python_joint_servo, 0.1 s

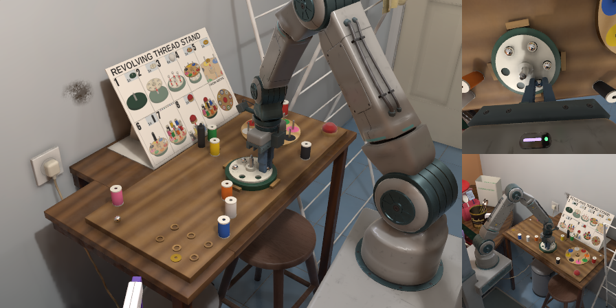R joints 17 34 -15 115 15 33 -32, 459 -218 831, -1 0 -100, -16 -99 0, 14. Torso joints 486. Camera -14 781 1580, 42 -73 -54, -86 -50 0
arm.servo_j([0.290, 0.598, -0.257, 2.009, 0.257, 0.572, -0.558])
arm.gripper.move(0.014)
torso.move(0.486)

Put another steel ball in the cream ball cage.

arm.gripper.move(0.029)
